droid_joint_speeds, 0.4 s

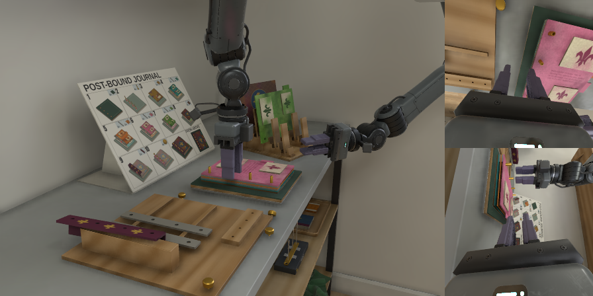R joints -27 23 -30 92 -7 30 81, 306 -49 902, 73 68 -4, -8 15 99, 19. L joints 77 30 -119 92 -55 -12 -29, 430 179 892, 0 1 -100, 0 -100 -1, 36. Torso joints 662. Base. Camera 87 997 1220, 39 -87 -29, -91 -41 -1

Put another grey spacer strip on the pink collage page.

[-0.05, 0.86, 0.26, 0.59, -0.17, -0.40, -0.13, 0.80, 0.09, 0.43, -0.08, -0.11, 0.12, 0.18, -0.51, 0.62, 0.000, 0.000, 0.000, 0.000]
